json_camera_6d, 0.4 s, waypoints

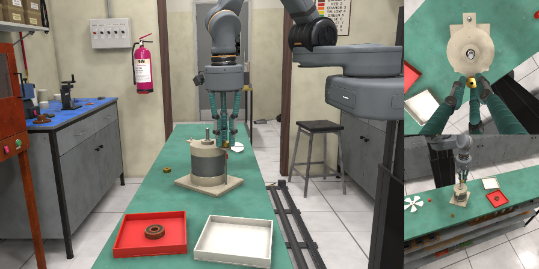R 62 16 882, 4 97 25, -1 -25 97, 24. Base. Camera 1232, -3 -97 -24
{"arm": {"position": [0.062, 0.016, 0.882], "rotation": [-0.999, 0.037, 0.001, -0.009, -0.247, 0.969], "gripper": 0.024}, "base": [0.000, 0.000, 0.000]}

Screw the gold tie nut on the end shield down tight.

{"arm": {"position": [0.062, 0.016, 0.882], "rotation": [-0.813, -0.111, 0.572, 0.582, -0.221, 0.783], "gripper": 0.019}, "base": [0.000, 0.000, 0.000]}
